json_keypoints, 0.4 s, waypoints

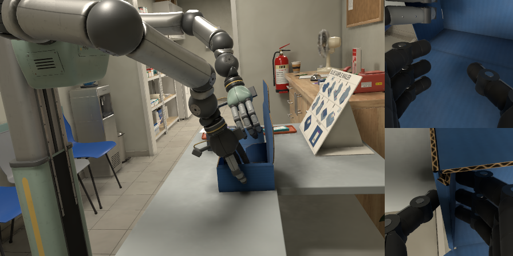R 570 -120 47, 37 10 -92, -4 99 9, 13, tips 0 -17 145, 23 16 145, 0 14 146, -23 12 145. L 607 -25 146, 29 -43 -86, 16 90 -40, 39, tips 0 30 145, 23 -28 147, 0 -28 147, -23 -27 146. Base. Camera 604 -986 393, -18 96 -22, 98 16 -10
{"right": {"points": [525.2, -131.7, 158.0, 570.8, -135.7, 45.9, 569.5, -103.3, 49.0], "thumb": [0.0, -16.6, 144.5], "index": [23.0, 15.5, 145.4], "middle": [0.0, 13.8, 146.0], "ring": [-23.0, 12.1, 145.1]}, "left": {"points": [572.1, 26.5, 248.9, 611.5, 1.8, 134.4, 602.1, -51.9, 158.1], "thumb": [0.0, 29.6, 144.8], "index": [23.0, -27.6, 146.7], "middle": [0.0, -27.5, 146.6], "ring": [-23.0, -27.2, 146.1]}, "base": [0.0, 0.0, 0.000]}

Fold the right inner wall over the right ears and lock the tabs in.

{"right": {"points": [525.5, -132.4, 157.3, 570.9, -130.1, 45.8, 570.1, -110.2, 47.7], "thumb": [0.0, -12.6, 143.5], "index": [23.0, 14.2, 145.4], "middle": [0.0, 12.5, 145.2], "ring": [-23.0, 10.2, 144.6]}, "left": {"points": [608.4, -13.2, 239.8, 630.9, -58.1, 126.7, 620.6, -107.2, 160.3], "thumb": [0.0, 30.0, 144.8], "index": [23.0, -27.6, 146.0], "middle": [0.0, -27.6, 146.5], "ring": [-23.0, -27.6, 146.2]}, "base": [0.0, -0.1, 0.000]}
